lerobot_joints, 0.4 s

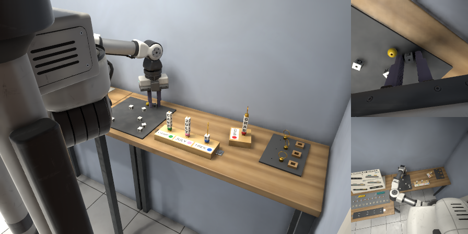R joints -74 97 105 92 83 75 111, 713 273 820, -1 -1 -100, 80 -59 0, 23. Torso joints 616. Base. Camera 50 -386 1323, 66 54 -52, 63 -77 -1
{"j1.pos": -74.3, "j2.pos": 97.1, "j3.pos": 104.8, "j4.pos": 92.0, "j5.pos": 82.7, "j6.pos": 75.4, "j7.pos": 110.7, "grip.pos": 21, "t1.pos": 616.2, "forward.pos": 0.0, "left.pos": 0.0, "turn_left.pos": 0.0}

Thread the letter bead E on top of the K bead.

{"j1.pos": -74.3, "j2.pos": 97.1, "j3.pos": 104.8, "j4.pos": 92.0, "j5.pos": 82.7, "j6.pos": 75.4, "j7.pos": 110.7, "grip.pos": 0, "t1.pos": 616.2, "forward.pos": 0.0, "left.pos": 0.0, "turn_left.pos": 0.0}
